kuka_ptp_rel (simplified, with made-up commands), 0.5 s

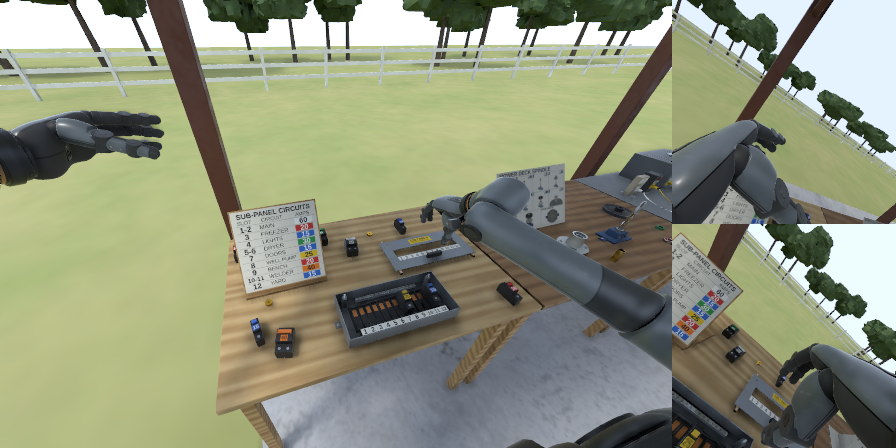R joints -8 73 8 118 51 -56 27, 552 -450 343, 17 -8 -98, 99 0 17, 69, tips 17 4 124, 27 89 125, 6 89 125, -13 40 66. L joints 36 60 -1 103 -90 50 -115, 587 137 640, 19 -94 -27, -98 -18 -5, 96, tips 17 13 122, 29 -106 124, 6 -107 125, -18 -107 121. Torso joints 858. Base. Camera 133 -26 766, 76 -24 -61, -30 -95 0

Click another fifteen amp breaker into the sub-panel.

R: PTP_REL {A1 4.65, A2 -11.54, A3 -16.47, A4 7.45, A5 -28.12, A6 0.89, A7 12.83}
R: GRIP(69.4)
L: PTP_REL {A1 -0.06, A2 0.03, A3 0.05, A4 0.06, A5 0.01, A6 -0.01, A7 0.02}
